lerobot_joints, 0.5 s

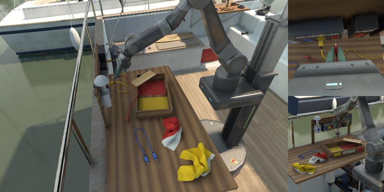R joints 3 43 75 4 32 -7, 722 -92 176, 51 1 -86, 2 -100 0, 12. Torso joints 500. Base. Camera 674 789 765, -9 -74 -66, -98 17 -5
{"j1.pos": 3.1, "j2.pos": 42.6, "j3.pos": 74.5, "j4.pos": 4.2, "j5.pos": 32.0, "j6.pos": -7.0, "grip.pos": 11, "t1.pos": 500.2, "forward.pos": 0.0, "left.pos": 0.0, "turn_left.pos": 0.0}

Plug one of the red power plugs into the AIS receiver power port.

{"j1.pos": 2.8, "j2.pos": 43.7, "j3.pos": 72.6, "j4.pos": 4.0, "j5.pos": 32.5, "j6.pos": -7.2, "grip.pos": 0, "t1.pos": 500.2, "forward.pos": 0.2, "left.pos": -0.1, "turn_left.pos": 0.0}
